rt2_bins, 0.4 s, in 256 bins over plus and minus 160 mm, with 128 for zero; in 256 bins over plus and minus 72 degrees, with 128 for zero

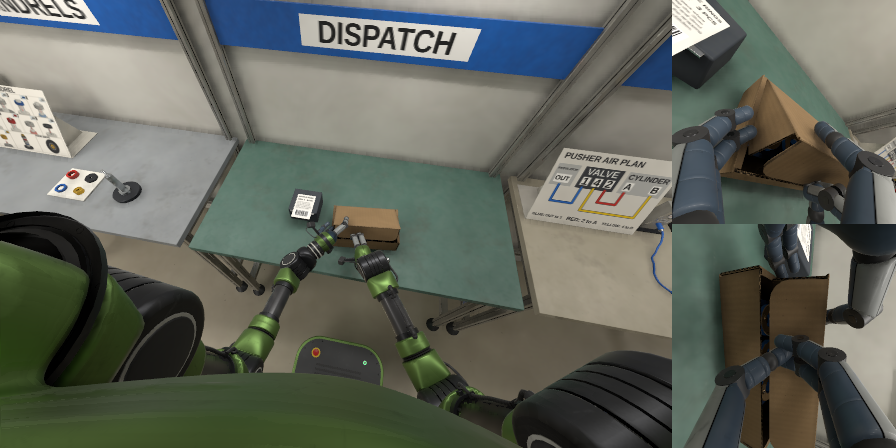R 517 21 967, 84 33 -42, 39 16 91, 0, tips 0 0 141, 12 -1 144, -12 -1 144. L 559 98 974, 89 -21 -40, 12 -74 67, 65, tips 0 43 146, 12 -41 146, -12 -38 146. Base. Camera 95 14 1779, 50 9 -86, 19 -98 0

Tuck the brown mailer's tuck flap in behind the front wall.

0 135 129 126 128 128 128 255 128 128 128 128 128 128 128 128 128 127 128 128 128 128 128 112 128 128 128 128 128 128 128 125 128 128 128 128
